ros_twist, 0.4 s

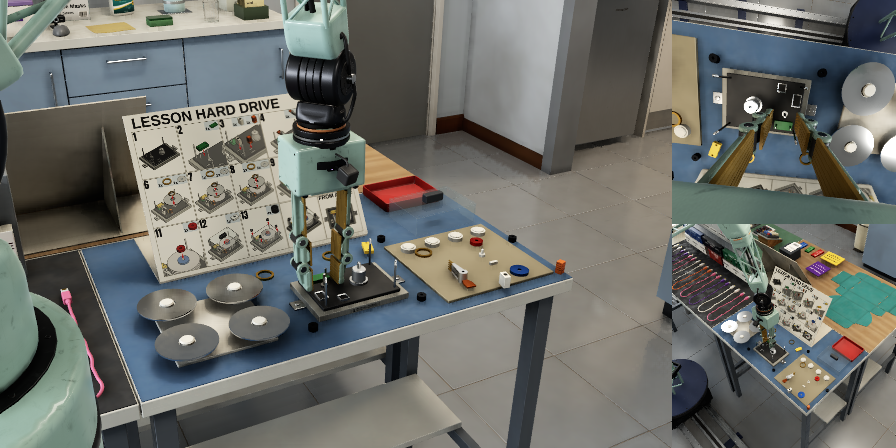R 714 201 39, 0 0 -100, -91 40 0, 45. Base. Camera -110 -517 665, 69 57 -44, 64 -77 0

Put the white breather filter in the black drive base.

twist: {linear: {x: 0.000, y: 0.000, z: 0.020}, angular: {x: 0.00, y: 0.00, z: 0.00}}
gripper: {position: 0.041}
cmd_vel: {linear: {x: 0.000, y: 0.000}, angular: {z: 0.000}}
